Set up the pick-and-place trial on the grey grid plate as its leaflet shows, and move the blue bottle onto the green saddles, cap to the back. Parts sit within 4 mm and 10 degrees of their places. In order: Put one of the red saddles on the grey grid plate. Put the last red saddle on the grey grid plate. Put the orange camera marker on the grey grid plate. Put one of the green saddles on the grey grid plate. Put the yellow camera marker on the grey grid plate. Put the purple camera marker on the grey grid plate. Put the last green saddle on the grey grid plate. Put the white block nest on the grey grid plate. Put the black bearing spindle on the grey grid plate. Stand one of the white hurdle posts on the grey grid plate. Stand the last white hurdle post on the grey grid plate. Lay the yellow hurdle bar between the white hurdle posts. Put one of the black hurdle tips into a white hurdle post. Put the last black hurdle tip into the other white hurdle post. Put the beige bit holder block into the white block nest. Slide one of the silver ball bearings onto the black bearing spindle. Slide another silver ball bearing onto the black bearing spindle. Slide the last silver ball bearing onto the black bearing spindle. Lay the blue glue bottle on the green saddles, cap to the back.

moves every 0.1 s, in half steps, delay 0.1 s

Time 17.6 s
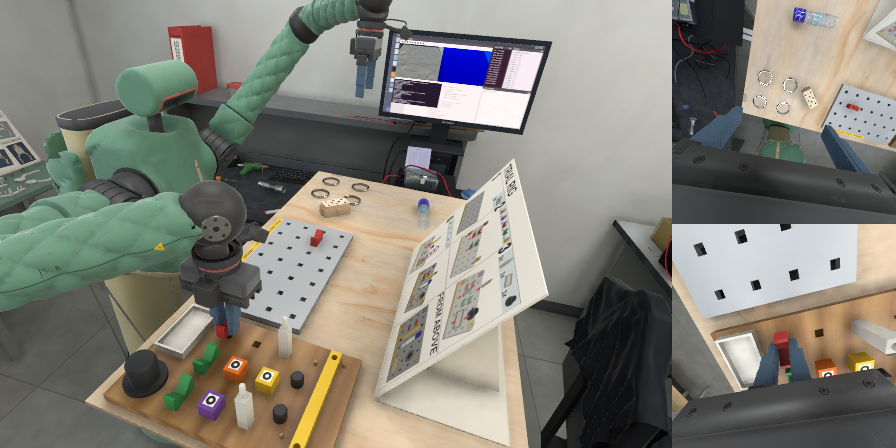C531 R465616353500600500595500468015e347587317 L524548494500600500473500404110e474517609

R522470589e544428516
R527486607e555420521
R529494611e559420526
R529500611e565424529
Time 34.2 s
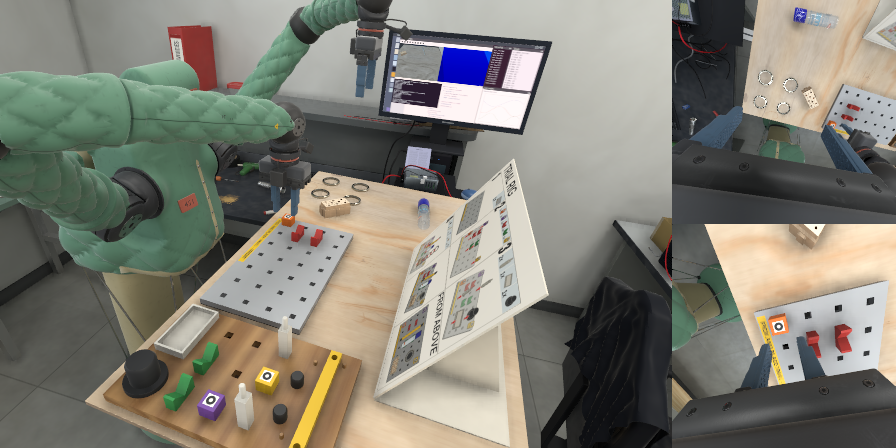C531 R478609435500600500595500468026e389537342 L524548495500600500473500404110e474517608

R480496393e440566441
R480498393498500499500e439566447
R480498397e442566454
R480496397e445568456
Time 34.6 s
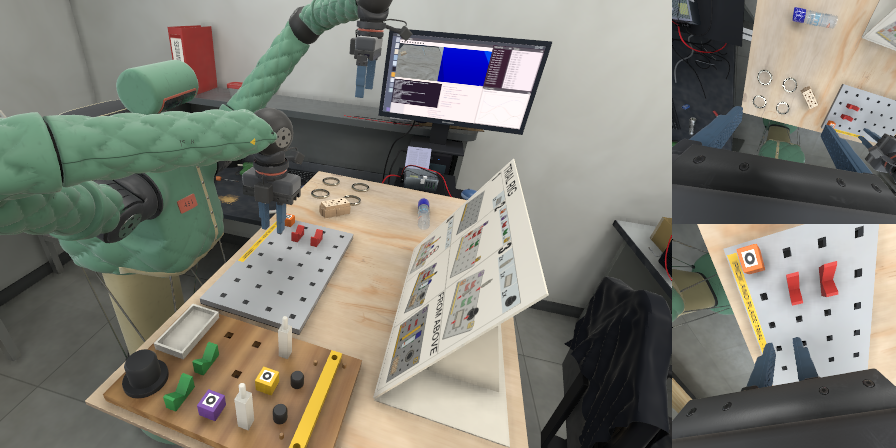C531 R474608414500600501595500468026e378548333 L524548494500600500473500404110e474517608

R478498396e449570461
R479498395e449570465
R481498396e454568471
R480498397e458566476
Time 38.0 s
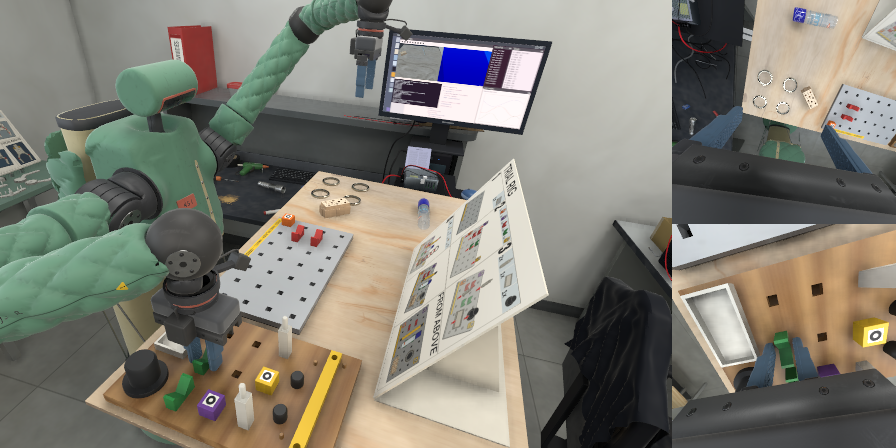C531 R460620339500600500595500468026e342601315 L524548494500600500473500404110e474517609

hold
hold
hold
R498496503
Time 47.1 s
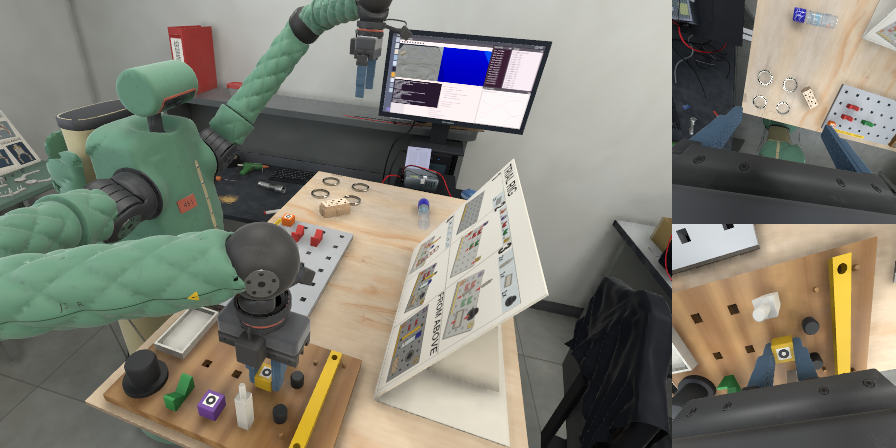C531 R485617330500600500595500468025e360579318 L524548494500600500473500404110e474517609

R500402512
R504406538
R508424569
R513456591e536458518
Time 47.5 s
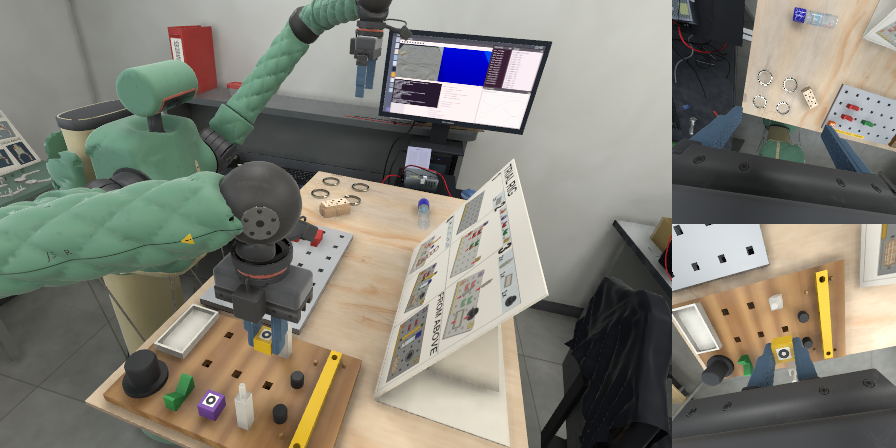C531 R485599334500600500595500468025e362570321 L524548494500600500473500404110e474517609

R515484604e536468514
R514512608
R514530601
R509558576
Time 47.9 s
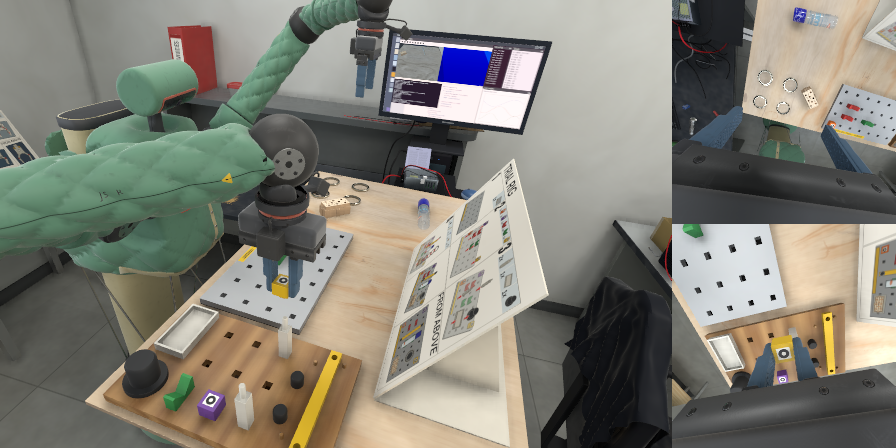C531 R489596357499600499595500468025e370561325 L524548494500600500473500404110e474517609

R503578547
R501578522e516526489
R497564508
R498542503
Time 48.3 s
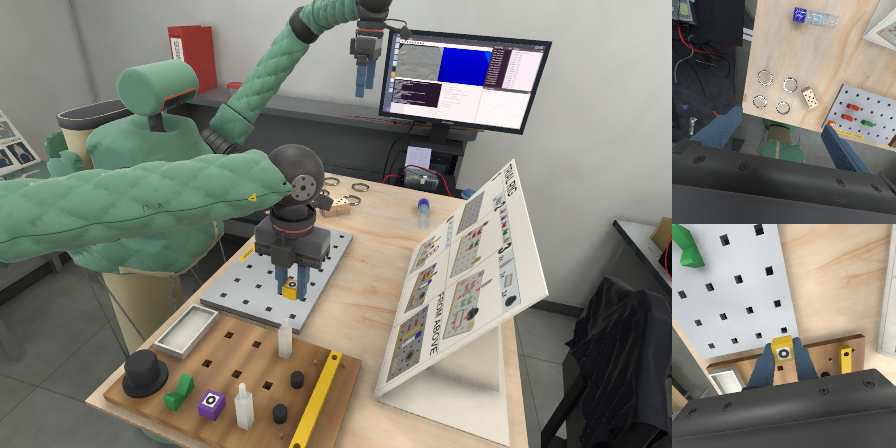C531 R490611366499600500595501468025e372565323 L524548494500600500473500404110e474517608

R498522503
R498508503
R498502503
hold
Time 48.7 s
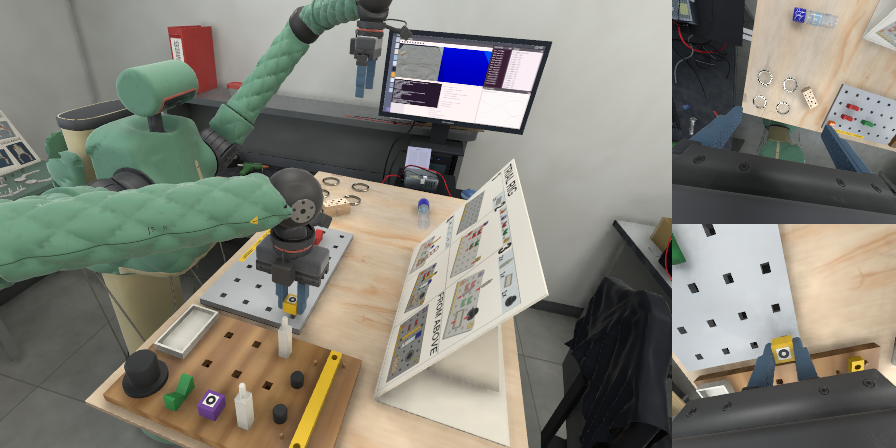C531 R490616366499600500595501468025e372566323 L524548494500600500473500404110e474517609

hold
hold
hold
R498500503
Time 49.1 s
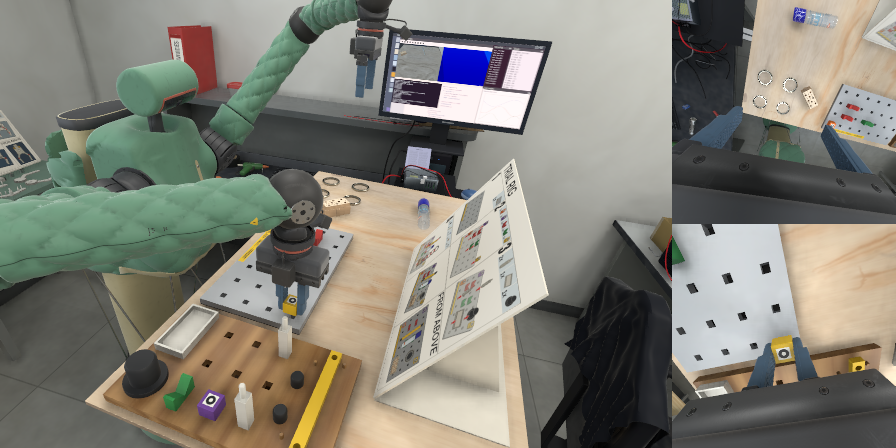C531 R490617366499600500595501468025e372566323 L524548494500600500473500404110e474517609

R497502501499502497500
R497508501
R499510502
R498512503
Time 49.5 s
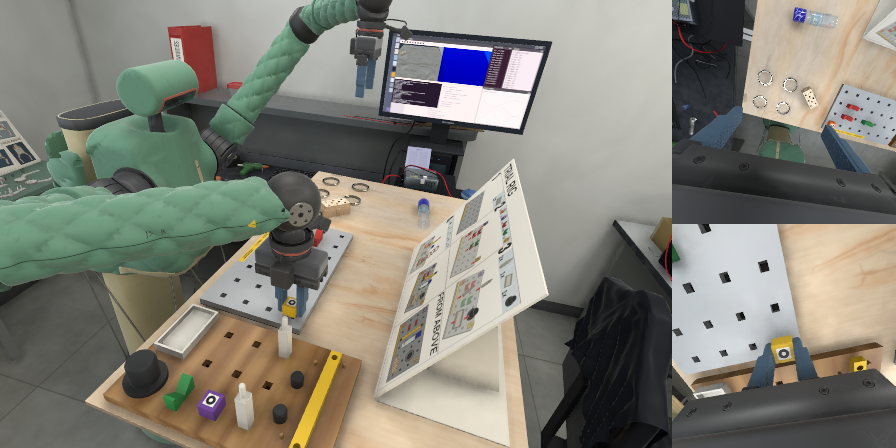C531 R490618365501600500594499467025e371567322 L524548494500600500473500404110e474517609

R498514503
hold
hold
hold
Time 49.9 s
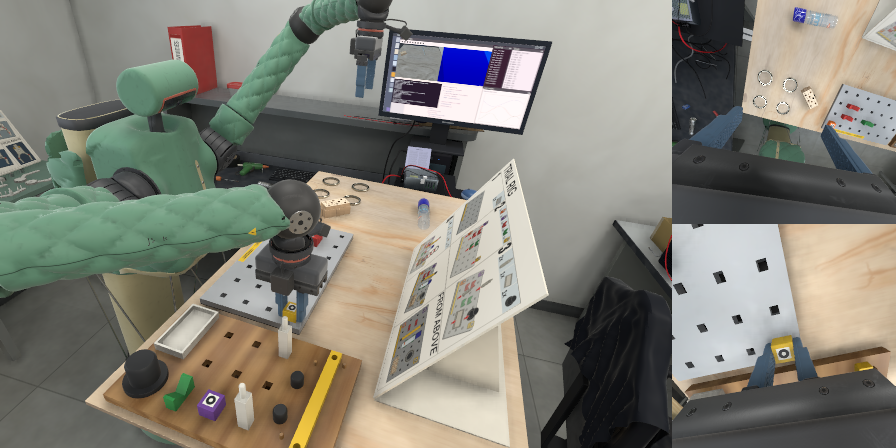C531 R490621365501600500594499467025e371568322 L524548494500600500473500404110e474517609

R499498502500500500511
hold
hold
hold
R498496503
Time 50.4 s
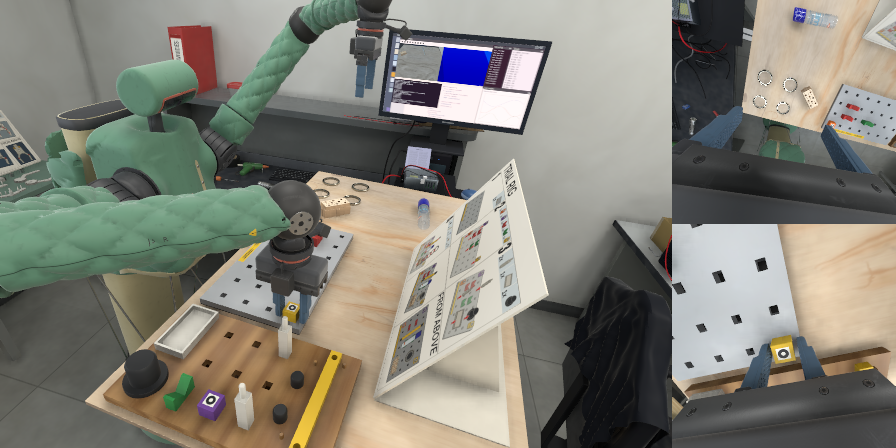C531 R490621365500600500594500467036e371568322 L524548494500600500473500404110e474517609

R498492503
R498484503
R498466503
R498446503
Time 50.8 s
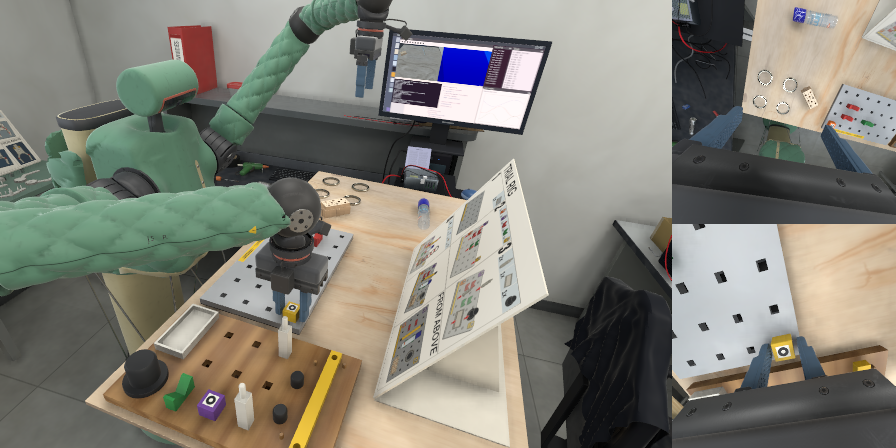C531 R490619365500600500594500467036e371567322 L524548494500600500473500404110e474517609

R498422503e511476512
R496408500e509474513
R487408480e497482508
R475424458
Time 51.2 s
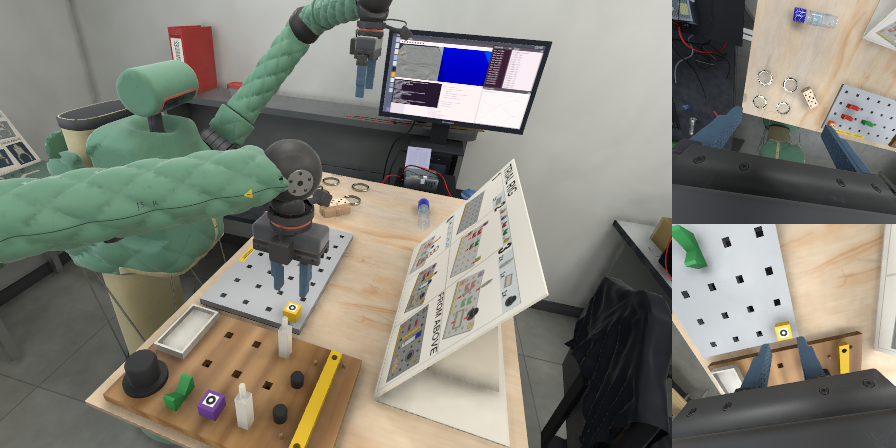C531 R490603365501600500594499467036e371563324 L524548494500600500473500404110e474517609

R462458433
R454490416
R452512411
R452520411e463560479
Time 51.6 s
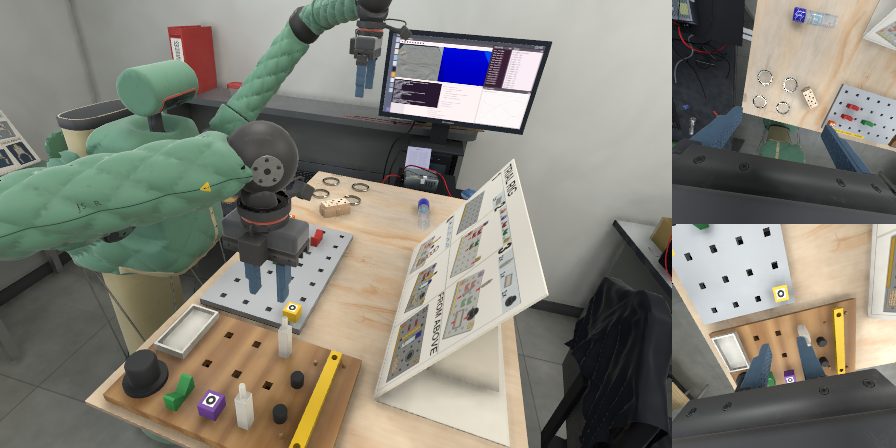C531 R482596349501600501594499467036e362567322 L524548494500600500473500404110e474517608

R454526416e468564480
R456528420e468562482
R456532423
R460538428
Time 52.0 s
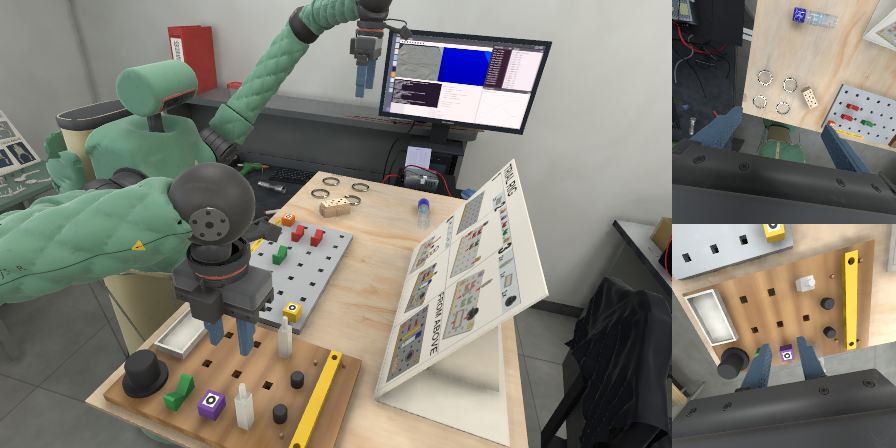C531 R472603330501600501594499467036e352582318 L524548494500600500473500404110e474517609

R473542452
R486544477
R495530497
R498514503
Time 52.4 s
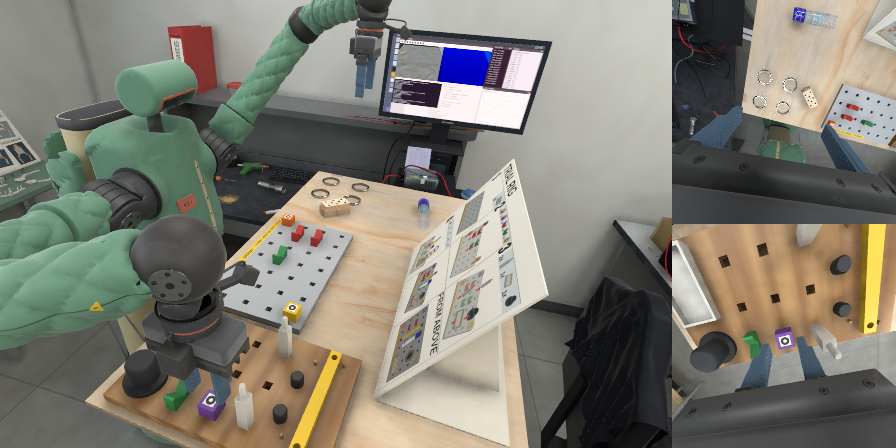C531 R467613320501600500594500467036e346593316 L524548494500600500473500404110e474517609

R498502503
hold
hold
hold
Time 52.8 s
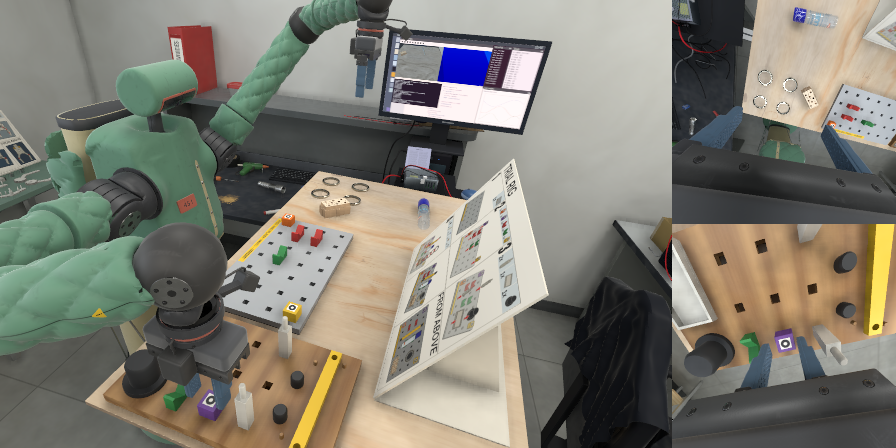C531 R467614321501600500594500467036e346594315 L524548494500600500473500404110e474517609

R501500503
R501506503499498502500
R499518502
R499528502
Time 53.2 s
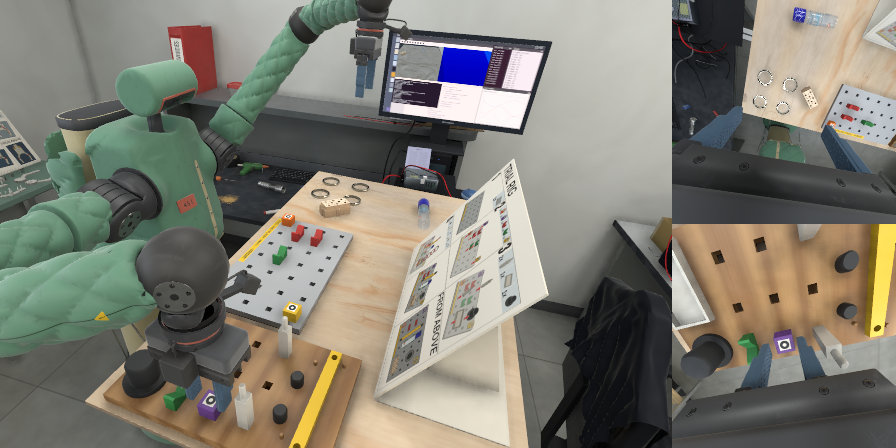C531 R468615320500600500595500468036e346594315 L524548494500600500473500404110e474517609

R499524502
R498510503
R498502503
hold
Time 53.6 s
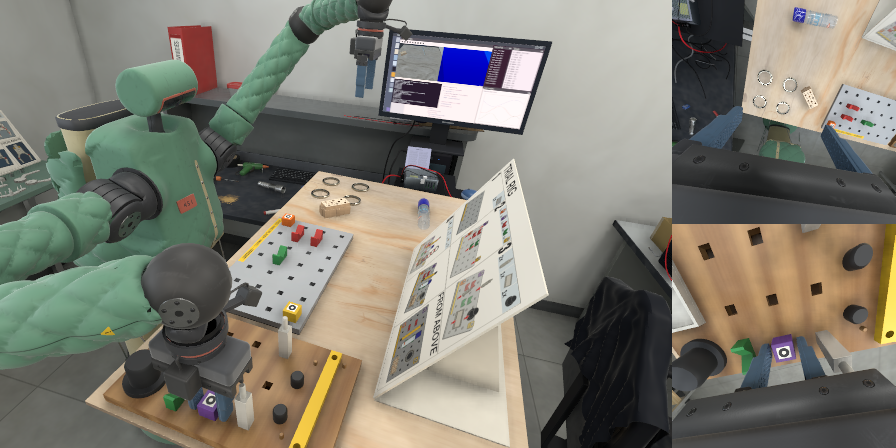C531 R468620320500600500595500468036e346596315 L524548494500600500473500404110e474517609

R498496503500500500478
R498496503
hold
hold
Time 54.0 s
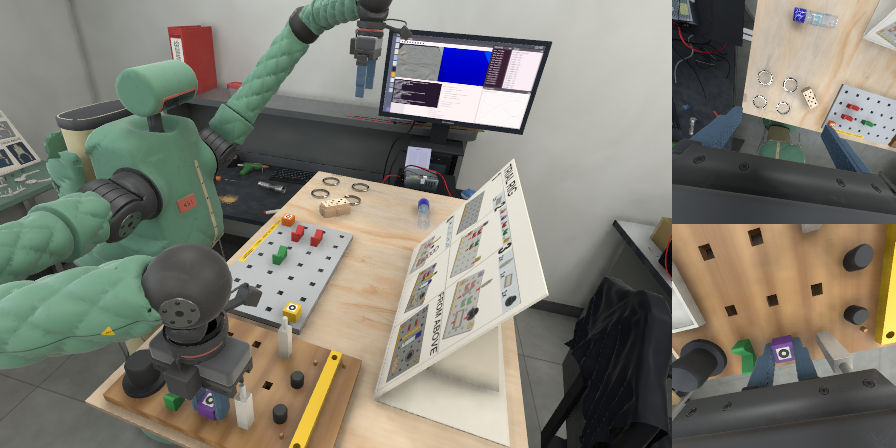C531 R468620320500600500595500468025e345597315 L524548494500600500473500404110e474517609

hold
R498492503
R498484503
R500464504
R502448511
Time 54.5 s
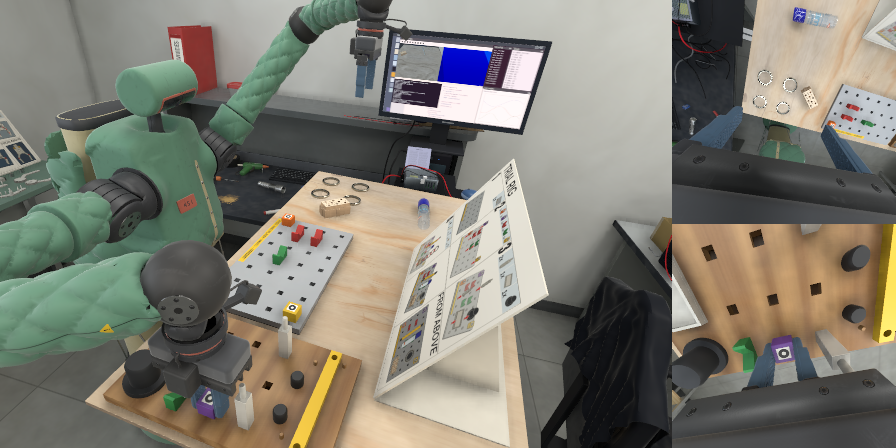C531 R468619320500600500595500468025e346596315 L524548494500600500473500404110e474517609

R514450545e527456505
R528466579e538448507
R538480597e546438510
R539486603e546436513
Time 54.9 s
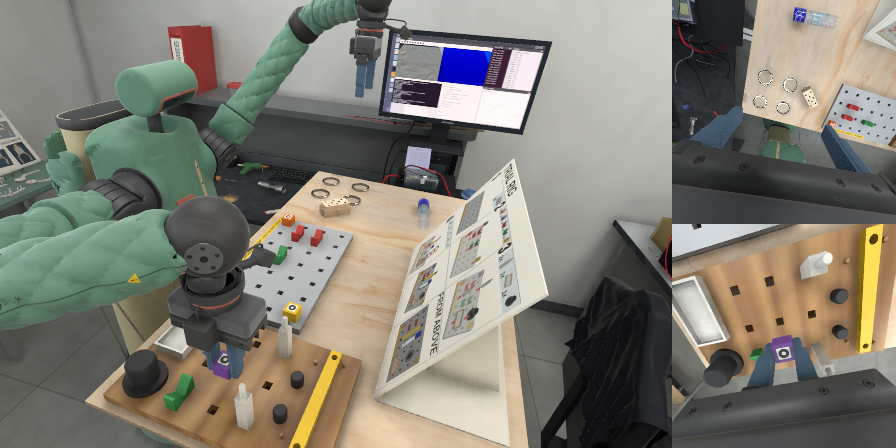C531 R472610332500600499595500468025e350588316 L524548494500600500473500404110e474517609

R538492604e550440515
R538496604
R536496603
R538494604
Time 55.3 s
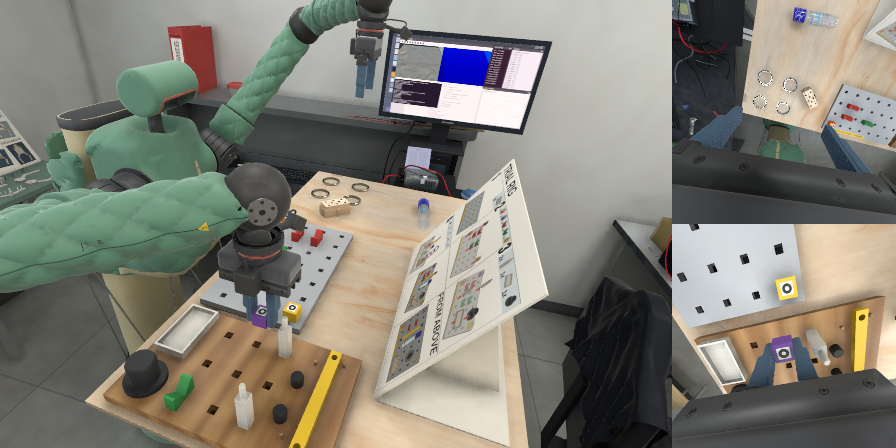C531 R482609356499600499595500468025e362571321 L524548494500600500473500404110e474517609

R539496607e569442525
R540496606
R540496606 L498498503
R540494608
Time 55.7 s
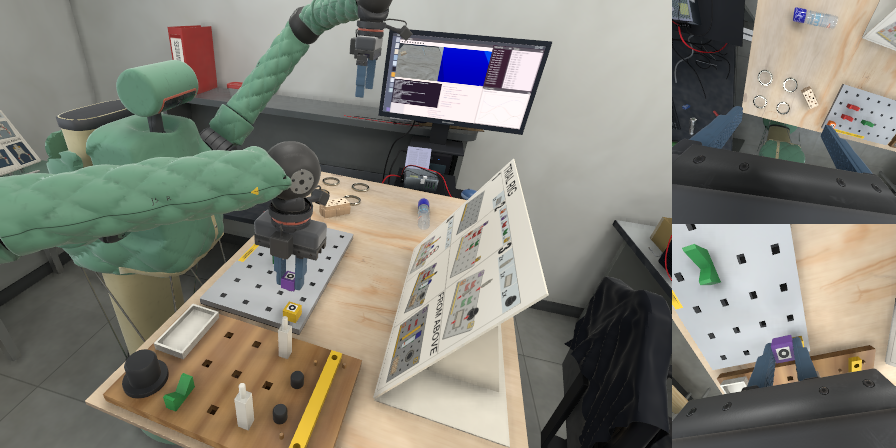C531 R490609376499600499595500468025e372561325 L524548494500600500473500404110e474517609

R539494607e581450540
R538496604
R540496606
R539496603
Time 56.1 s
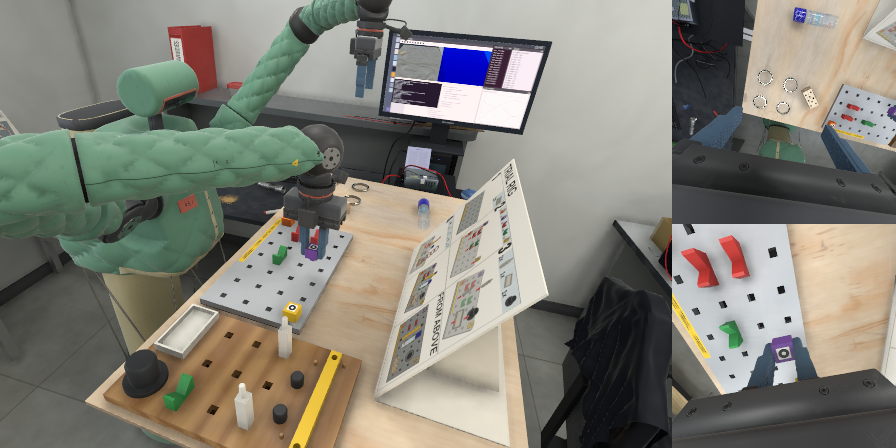C531 R499609399499600499595500468025e388549334 L524548494500600500473500404110e474517608

R540496606
R540498608e590466557
R538502604e595492544
R535508595e595512534
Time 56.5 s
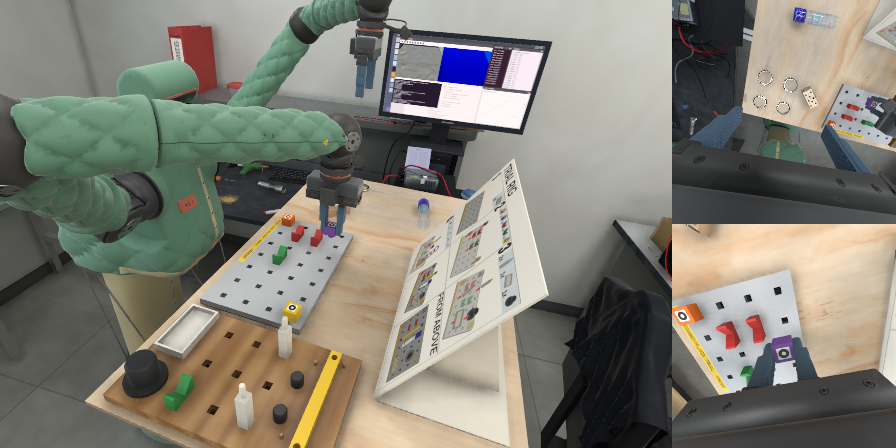C531 R509609424499600499595500468025e409538348 L524548494500600500473500404110e474517608

R526522568e574514525
R515532540
R505526518
R498518506
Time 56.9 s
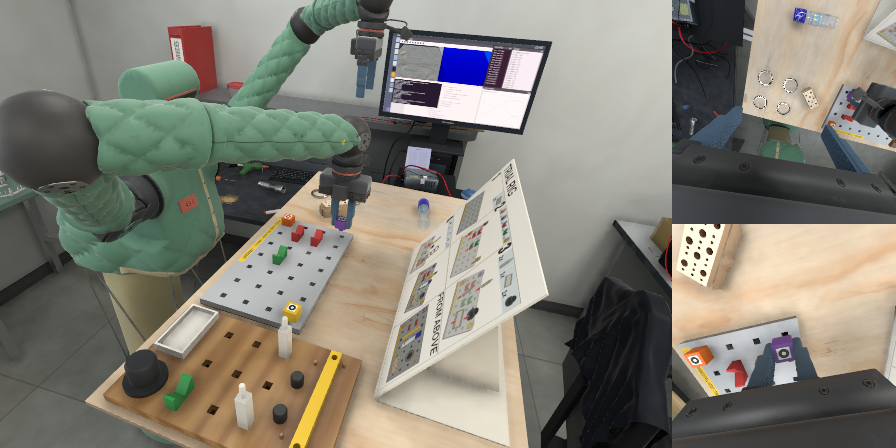C531 R513615434499600499595500468025e418539352 L524548494500600500473500404110e474517608

R496510500
R497506501
hold
hold
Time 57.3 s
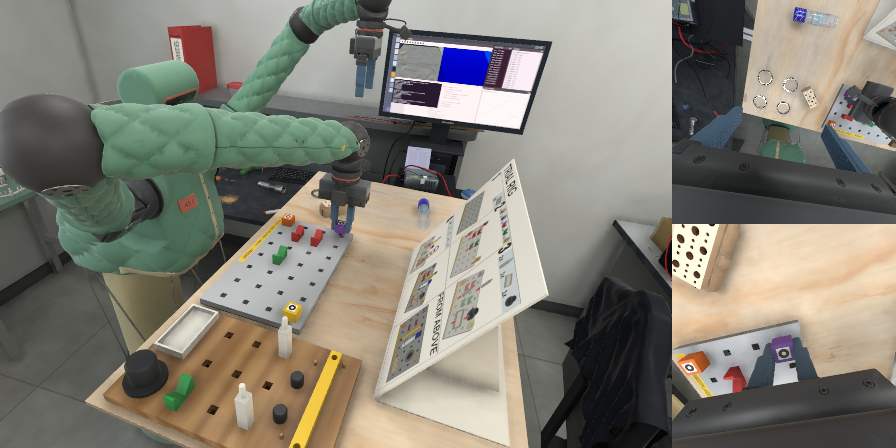C531 R513617434500600500595500468025e420540352 L524548494500600500473500404110e474517609

hold
R497496501
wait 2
R497498501
R496498500
hold
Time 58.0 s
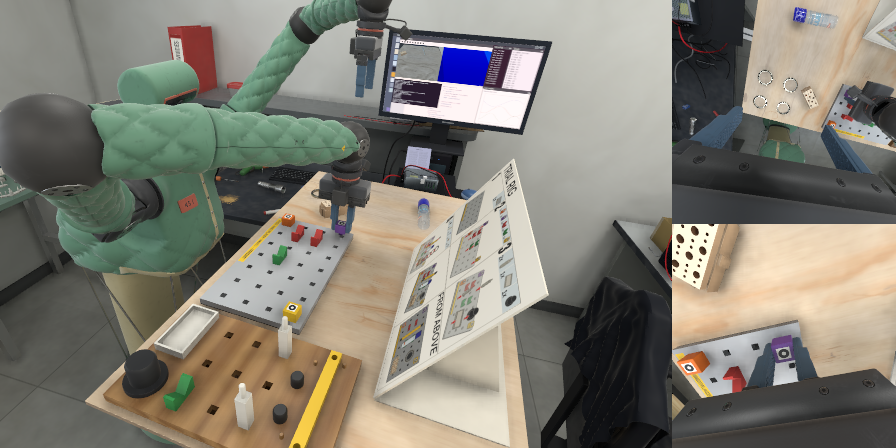C531 R513617434500600500595500468025e420540352 L524548494500600500473500404110e474517608

R497496501
hold
hold
R503500499
R504504498
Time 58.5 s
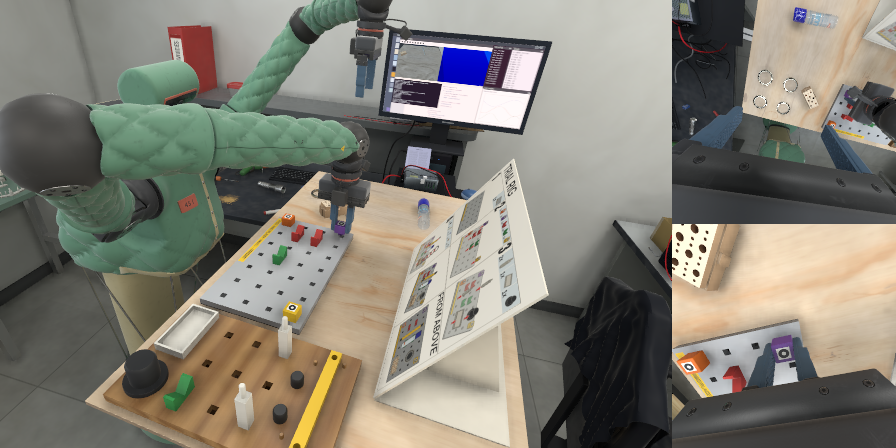C531 R513617434500600500595500468025e420540352 L524548494500600500473500404110e474517608

R501508498501500498500
R499510502
R497512501
R497512501
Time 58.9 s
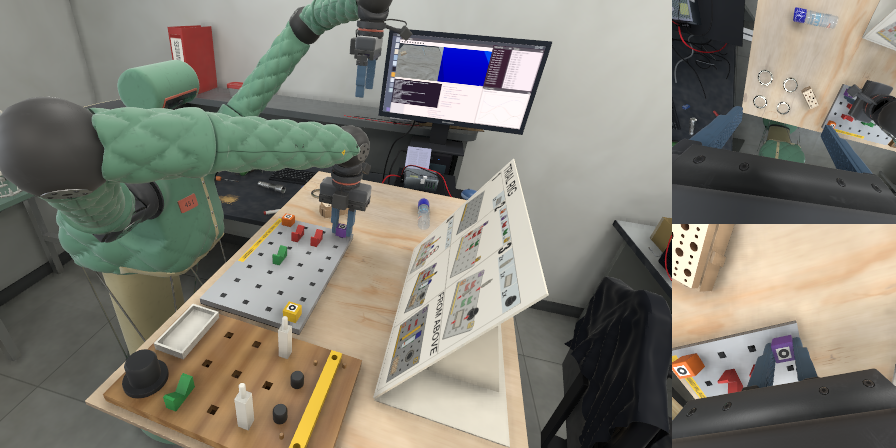C531 R514619434500600500595500468025e420541351 L524548494500600500473500404110e474517608

R499506502
hold
hold
R497498501
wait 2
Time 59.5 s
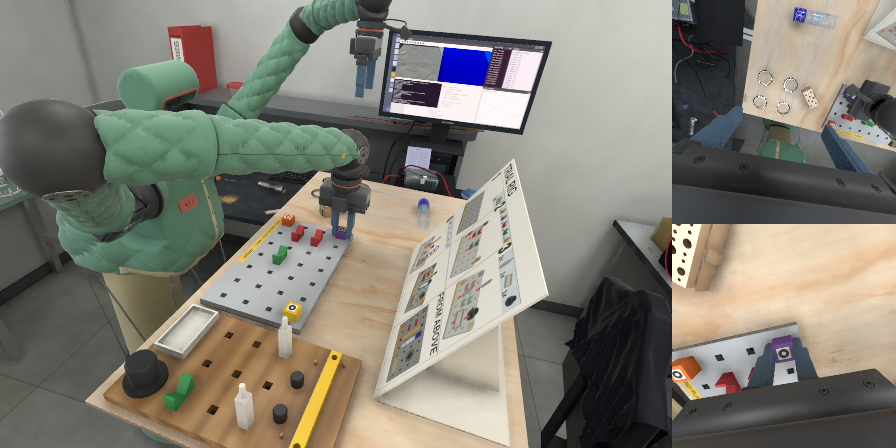C531 R514621434500600500595500468025e420541351 L524548494500600500473500404110e474517608

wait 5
R497498501500500500511
hold
hold
hold
R499496502
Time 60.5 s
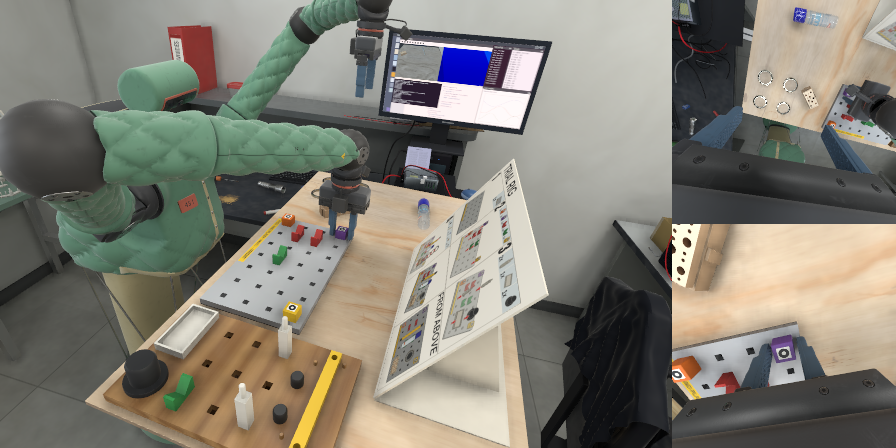C531 R514621433500600500595500468036e420541351 L524548494500600500473500404110e474517608

R499492502
R499484502
R499460502
R494442494
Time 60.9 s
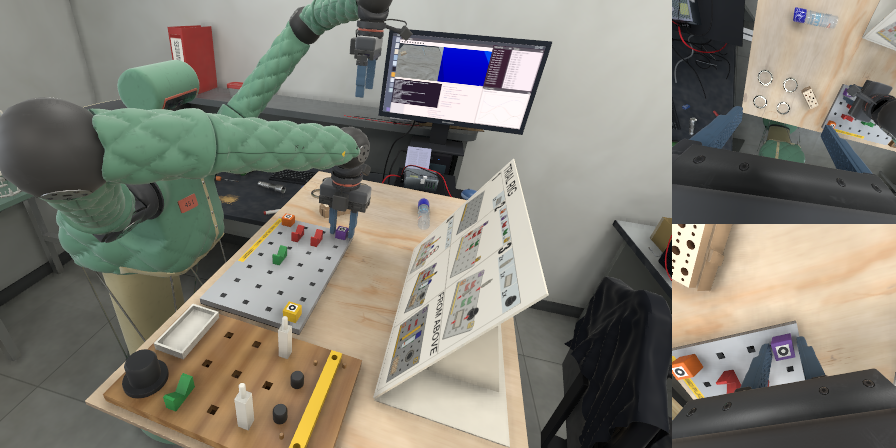C531 R514617433500600500595500468036e419540352 L524548494500600500473500404110e474517608

R476446463
R458460431500500500490
R450478411e437534446
R448490403e435542442
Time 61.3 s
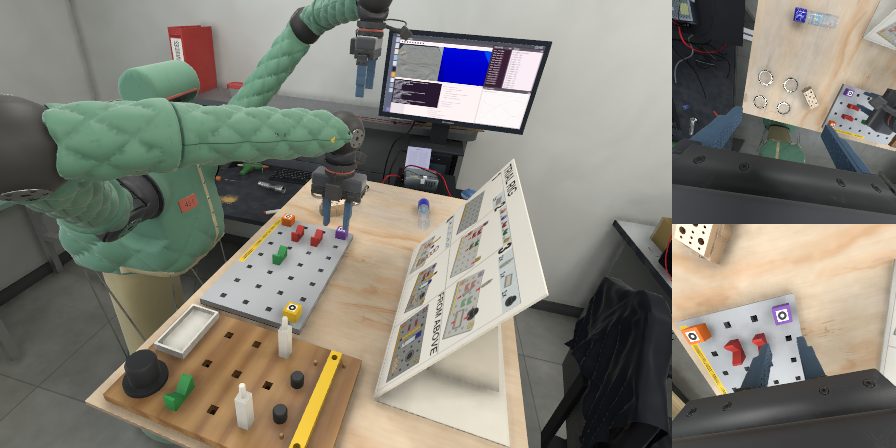C531 R508609424501600500595500468035e410540347 L524548495500600500473500404110e474517608

R447496400e431546445
R448496406e432546450
R447498408e433550453
R446496406e431552456
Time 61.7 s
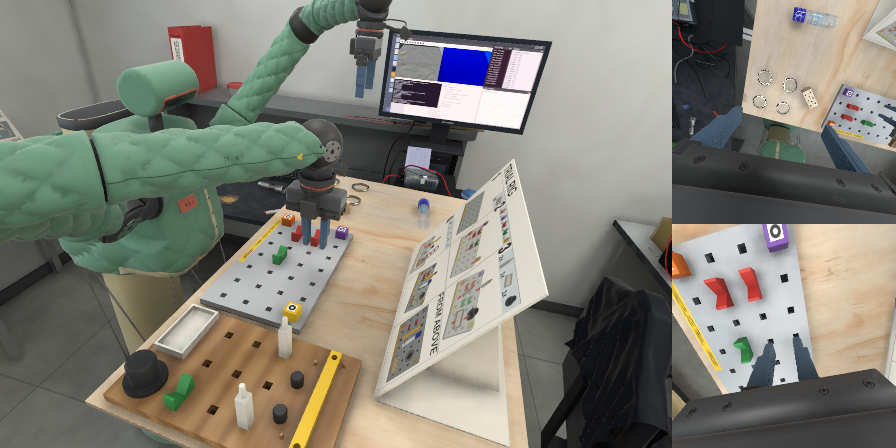C531 R497608402501600501595500468026e393550334 L524548494500600500473500404110e474517608

R447496408e435554461
R447496405e434558463
R447498405e436562467
R447498405e438564470
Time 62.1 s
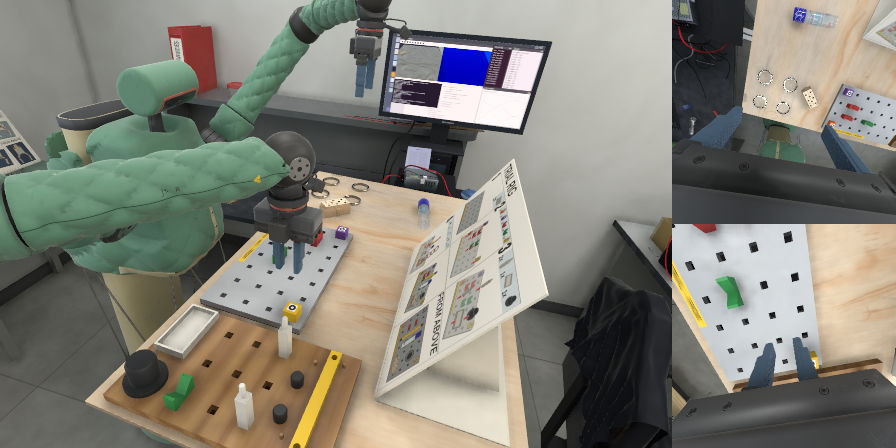C531 R486608381501600501595500468026e375562325 L524548494500600500473500404110e474517609

R447498405e441564474
R447496405e443564478
R447496405e443566481
R447496405e450564485
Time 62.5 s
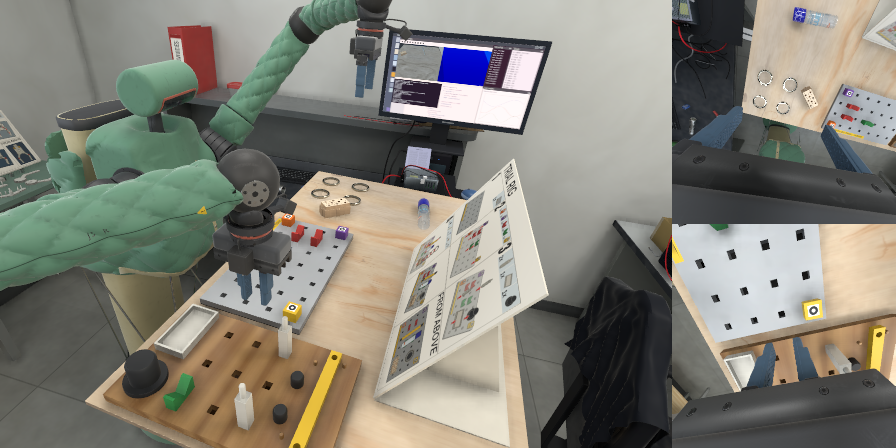C531 R474609360501600501595500468026e359578318 L524548494500600500473500404110e474517609

R447496405e454566487
R447498405e459564490
R448500406e467562493
R450502411
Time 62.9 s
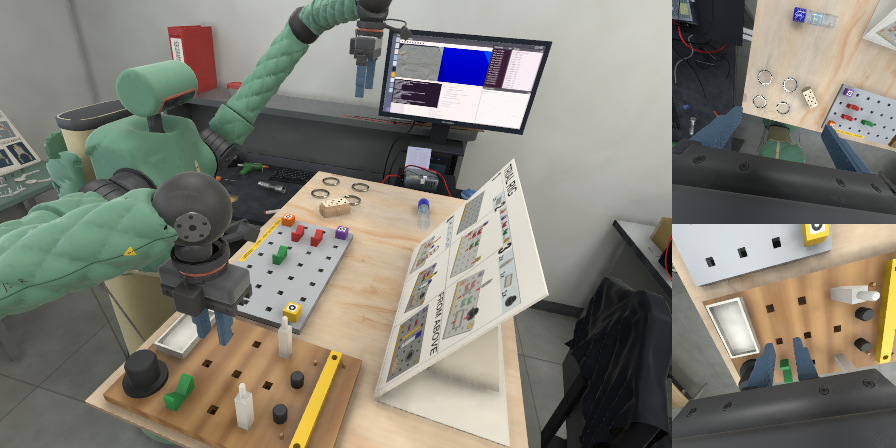C531 R463609338501600501595500468026e347594315 L524548494500600500473500404110e474517609

R461512431
R474518455
R488516478
R496508495
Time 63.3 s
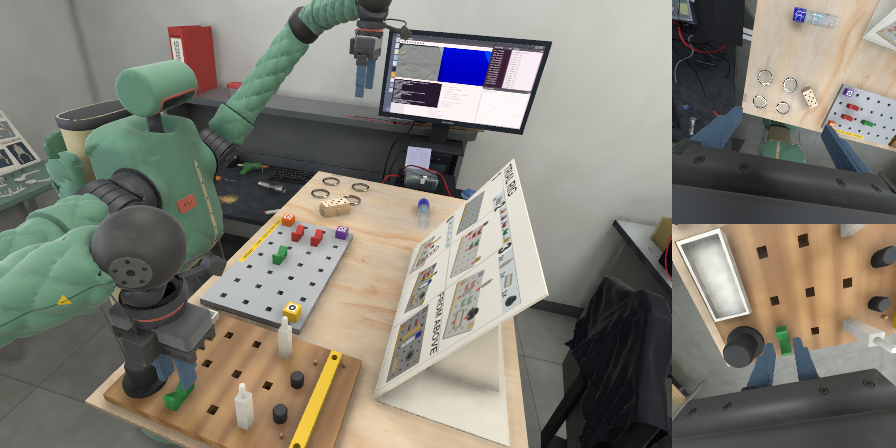C531 R456613325501600501595500468026e340606315 L524548494500600500473500404110e474517609

hold
R498498503
hold
hold
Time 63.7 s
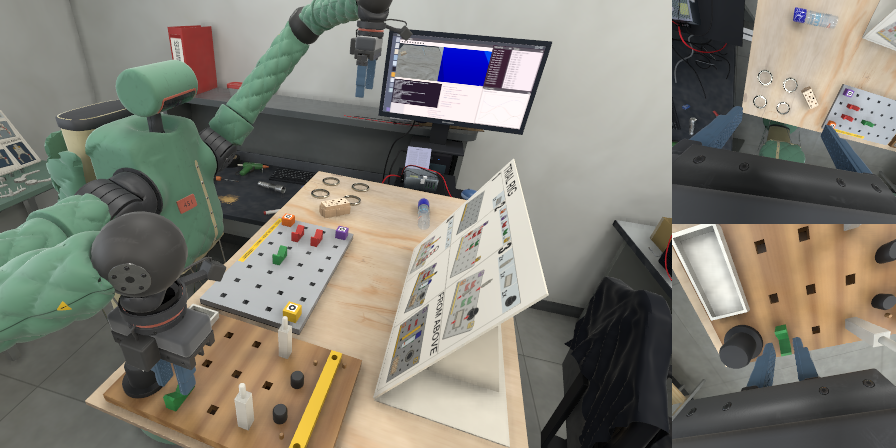C531 R456614324500600500595500468026e340607315 L524548494500600500473500404110e474517609

hold
hold
R500496504
hold
R500496504
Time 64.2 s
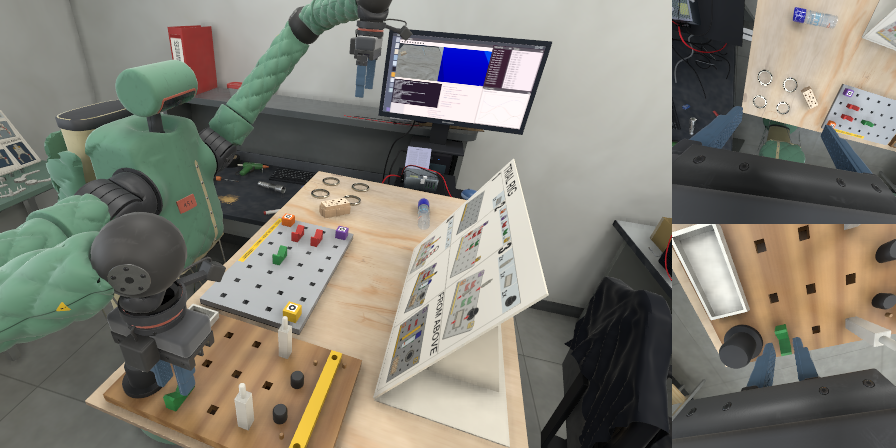C531 R456614324500600500595500468026e340607315 L524548494500600500473500404110e474517609

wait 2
R498496503
R498500503
R496506502
R496520502
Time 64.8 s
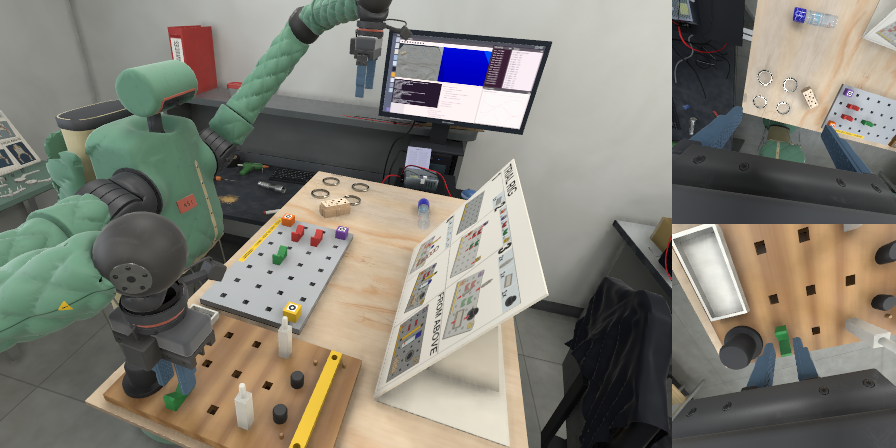C531 R456614325500600500595500468026e339608315 L524548494500600500473500404110e474517609

R498528503497500501500
R498524503
R498512503
R498502503
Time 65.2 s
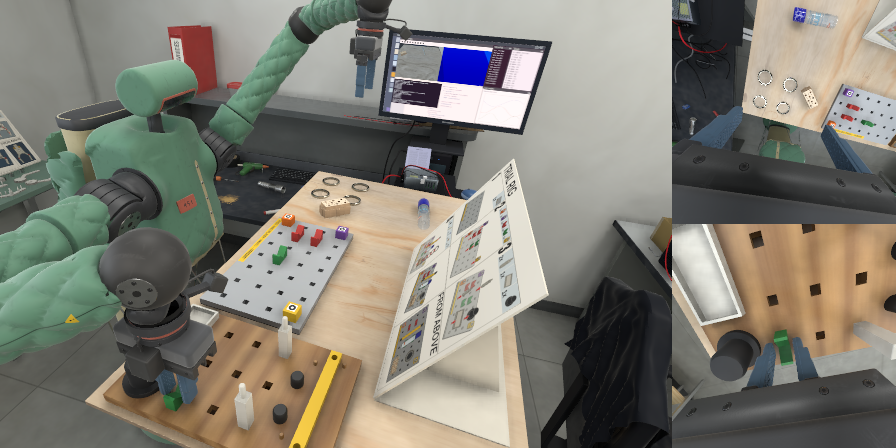C531 R455619325500600499595500468026e339610315 L524548494500600500473500404110e474517609

R498498503
R498496503500500500481
hold
hold
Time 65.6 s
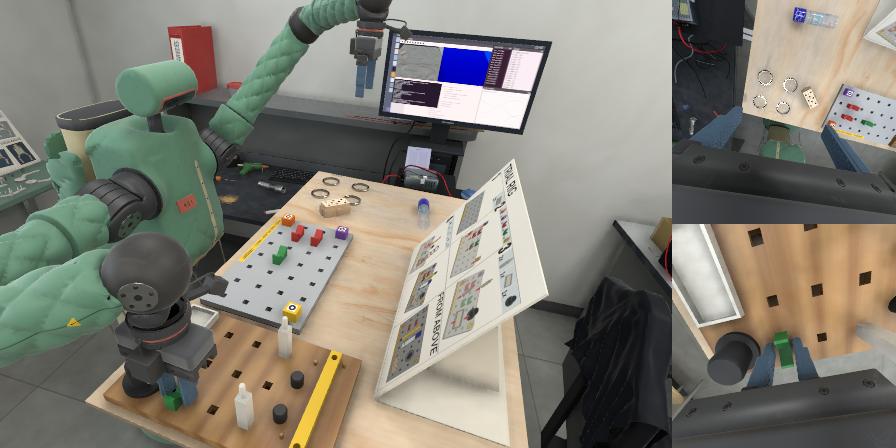C531 R455620325500600499595500468026e338611315 L524548494500600500473500404110e474517609

hold
hold
R498492503
R498484503
R498466503
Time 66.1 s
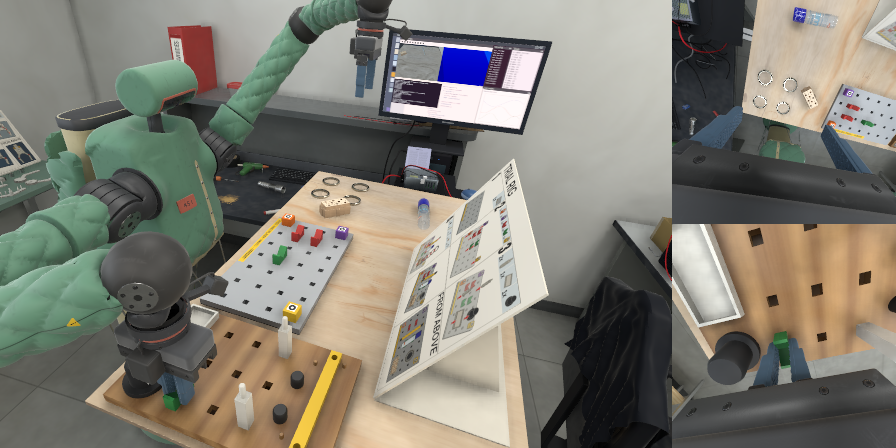C531 R455620325500600499595500468015e338611315 L524548494500600500473500404110e474517609

R501450510
R517454541
R530468576
R539480596e543432503
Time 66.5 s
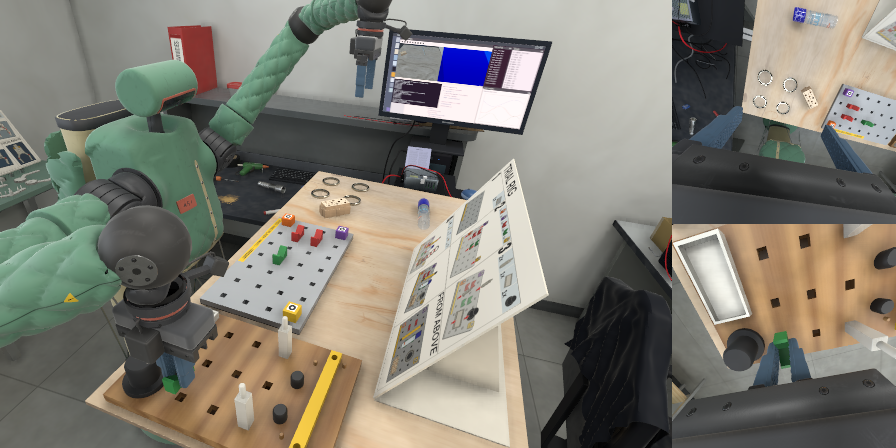C531 R457612328500600499595500468015e341604315 L524548494500600500473500404110e474517609

R543490600e547436504
R543498600
R542500602
R541500604
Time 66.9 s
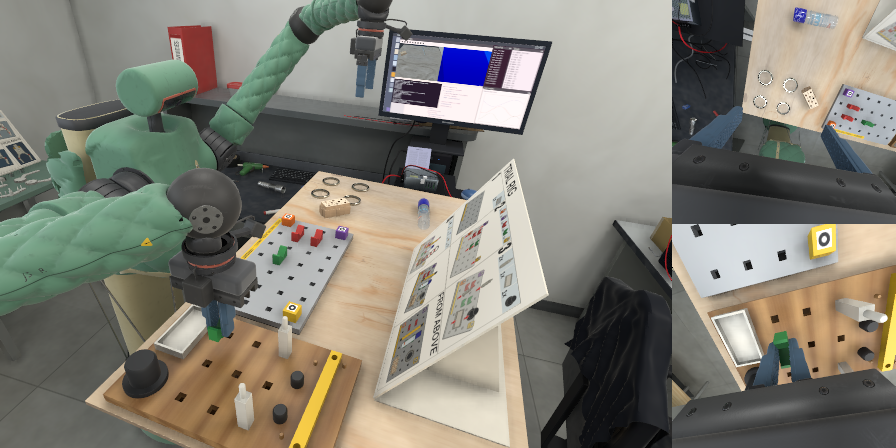C531 R466610348499600499595500468015e350590316 L524548494500600500473500404110e474517609

R540500601
R542500602e568434519
R543500605e576436522
R542502602
